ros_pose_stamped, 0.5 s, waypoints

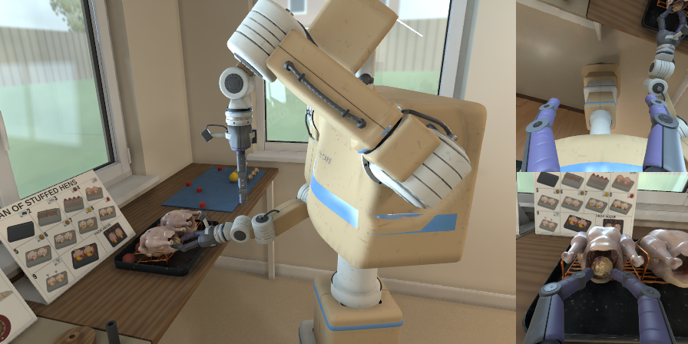R 503 -318 65, 91 -28 -31, -29 -96 1, 24, tips 0 -20 145, 0 20 147. L 283 -21 373, 0 0 -100, 0 -100 0, 126, tips 0 75 146, 0 -74 147. Base. Camera 287 735 659, -5 -95 -32, -100 6 -3
right_pose: {position: {x: 0.5031, y: -0.3182, z: 0.0652}, orientation: {x: 0.802, y: -0.117, z: 0.579, w: 0.089}}
right_gripper: {position: 0.0242}
right_thumb: {thumb_x: 0.0000, thumb_y: -0.0203, thumb_z: 0.1454}
right_index: {index_x: 0.0000, index_y: 0.0204, index_z: 0.1466}
left_pose: {position: {x: 0.2830, y: -0.0208, z: 0.3734}, orientation: {x: -1.000, y: 0.000, z: 0.001, w: 0.000}}
left_gripper: {position: 0.1261}
left_thumb: {thumb_x: 0.0000, thumb_y: 0.0746, thumb_z: 0.1460}
left_index: {index_x: 0.0000, index_y: -0.0740, index_z: 0.1466}
base: {forward: 0.0000, left: 0.0000, turn_left: 0.000}

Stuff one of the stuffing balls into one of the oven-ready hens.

right_pose: {position: {x: 0.5057, y: -0.3191, z: 0.0669}, orientation: {x: 0.802, y: -0.117, z: 0.579, w: 0.089}}
right_gripper: {position: 0.0201}
right_thumb: {thumb_x: 0.0000, thumb_y: -0.0180, thumb_z: 0.1449}
right_index: {index_x: 0.0000, index_y: 0.0175, index_z: 0.1459}
